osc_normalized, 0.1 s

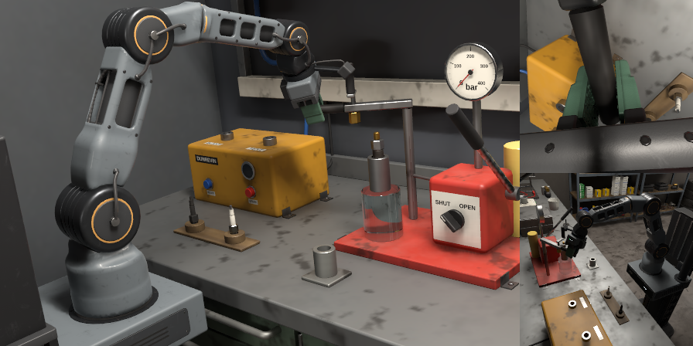R 597 -36 267, 38 4 -92, -78 -52 -35, 20. Camera -505 -1030 561, 65 71 -27, 71 -70 -11

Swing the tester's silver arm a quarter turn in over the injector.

[-0.067, -0.054, 0.000, -0.001, 0.002, 0.113, 0.99]
